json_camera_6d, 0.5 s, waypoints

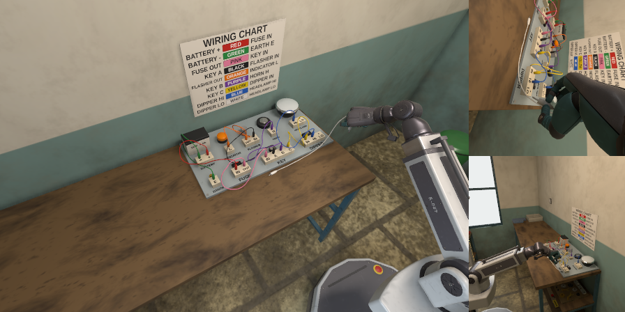R 489 -132 993, 11 5 99, -99 -6 11, 0, tips 18 37 105, 20 56 103, 7 32 70, -8 29 64, -18 31 57. Base. Camera 841, -3 -65 -76
{"arm": {"position": [0.489, -0.132, 0.993], "rotation": [-0.065, 0.997, -0.039, -0.992, -0.060, 0.114], "gripper": 0.000, "thumb": [0.018, 0.037, 0.105], "index": [0.020, 0.056, 0.103], "middle": [0.007, 0.032, 0.070], "ring": [-0.008, 0.029, 0.064], "little": [-0.018, 0.031, 0.057]}, "base": [0.000, 0.000, 0.000]}

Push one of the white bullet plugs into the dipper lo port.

{"arm": {"position": [0.411, -0.171, 1.032], "rotation": [0.352, 0.934, 0.057, -0.901, 0.355, -0.250], "gripper": 0.000, "thumb": [0.020, 0.049, 0.097], "index": [0.022, 0.047, 0.098], "middle": [0.007, 0.032, 0.070], "ring": [-0.008, 0.028, 0.064], "little": [-0.017, 0.031, 0.057]}, "base": [0.000, 0.000, 0.000]}
